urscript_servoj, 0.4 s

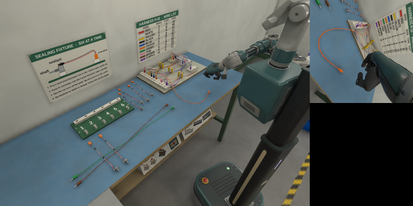R joints 86 40 -97 137 38 -88 57, 434 -47 917, 23 -33 -92, 82 57 -1, 9, tips 17 30 107, 18 64 108, 6 43 74, -10 40 66, -21 39 60. Torso joints 649. Base. Camera -341 752 1608, 68 -34 -65, -45 -89 -1
servoj([1.5042, 0.7006, -1.6862, 2.3951, 0.6710, -1.5362, 0.9967])
rq_move(231)
set_thumb([0.017, 0.030, 0.107])
set_index([0.018, 0.064, 0.108])
set_middle([0.006, 0.043, 0.074])
set_ring([-0.010, 0.040, 0.066])
set_little([-0.021, 0.039, 0.060])
set_torso([0.649])
set_base([0.000, 0.000, 0.0000])

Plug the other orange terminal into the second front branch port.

servoj([1.3742, 0.6952, -1.8100, 2.3406, 0.4509, -1.4693, 1.0444])
set_middle([0.006, 0.044, 0.075])
